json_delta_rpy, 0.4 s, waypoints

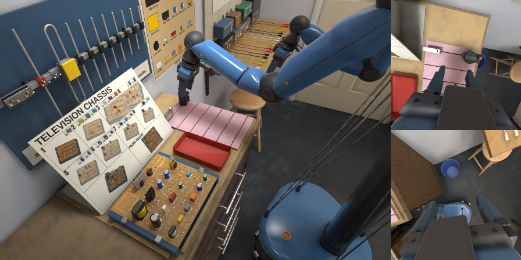R 456 -159 117, 30 0 -96, 0 -100 0, 94. L 662 239 134, 25 5 -97, 21 -98 0, 51. Base. Camera 64 842 707, 49 -53 -69, -76 -64 -4

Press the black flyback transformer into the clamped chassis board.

{"right": {"position": {"x": 0.0, "y": 0.0, "z": -0.1}}, "left": {"position": {"x": 50.4, "y": -36.8, "z": -22.6}, "rotation": {"roll": -0.1, "pitch": -0.2, "yaw": -0.1}}, "base": {"forward": 0.0, "left": -0.1, "turn_left": 0.0}}
